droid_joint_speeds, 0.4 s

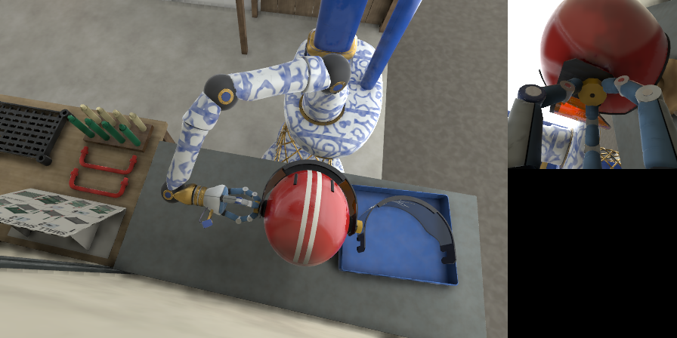R joints 64 74 37 67 32 106 57, 474 -155 205, 1 100 1, -10 1 -100, 27, tips 0 -22 145, 19 11 145, -19 11 145. Torso joints 513. Base. Camera 665 -84 1012, -35 -11 -93, -20 98 -4

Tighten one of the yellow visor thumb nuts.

[-0.21, -0.14, -0.43, 0.02, 0.30, 0.13, 1.73, 0.91, 0.000, 0.000, 0.000, 0.000, 0.000, 0.000, 0.000, 0.000, 0.000, 0.000, 0.000, 0.000, 0.000]
